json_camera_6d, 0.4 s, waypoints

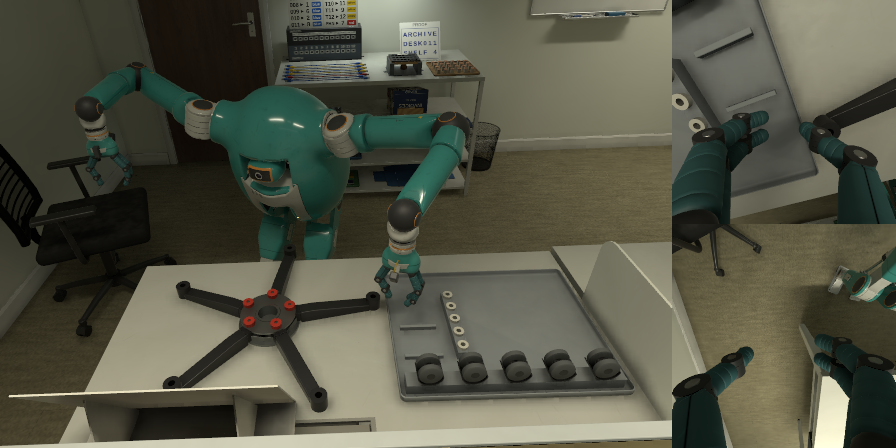R -707 -138 1445, 3 83 56, 100 -5 2, 67, tips 0 -43 145, 12 41 147, -12 42 147. L 154 175 1117, 3 83 56, -92 -19 33, 33, tips 0 26 146, 12 -25 147, -12 -25 147. Base. Camera 872, -3 -82 -56
{"right": {"position": [-0.707, -0.138, 1.445], "rotation": [-0.042, -0.558, 0.829, 0.999, -0.048, 0.019], "gripper": 0.067, "thumb": [0.000, -0.043, 0.145], "index": [0.012, 0.041, 0.147], "middle": [-0.012, 0.042, 0.147]}, "left": {"position": [0.154, 0.175, 1.117], "rotation": [-0.380, 0.523, -0.763, -0.924, -0.192, 0.329], "gripper": 0.033, "thumb": [0.000, 0.026, 0.146], "index": [0.012, -0.025, 0.147], "middle": [-0.012, -0.025, 0.147]}, "base": [0.000, 0.000, 0.000]}

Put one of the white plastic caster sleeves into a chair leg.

{"right": {"position": [-0.706, -0.138, 1.445], "rotation": [-0.043, -0.559, 0.828, 0.999, -0.047, 0.019], "gripper": 0.067, "thumb": [0.000, -0.043, 0.145], "index": [0.012, 0.042, 0.147], "middle": [-0.012, 0.042, 0.147]}, "left": {"position": [0.290, 0.171, 1.138], "rotation": [0.011, 0.552, -0.834, -0.999, 0.034, 0.009], "gripper": 0.033, "thumb": [0.000, 0.026, 0.146], "index": [0.012, -0.024, 0.147], "middle": [-0.012, -0.025, 0.147]}, "base": [0.000, 0.000, 0.000]}
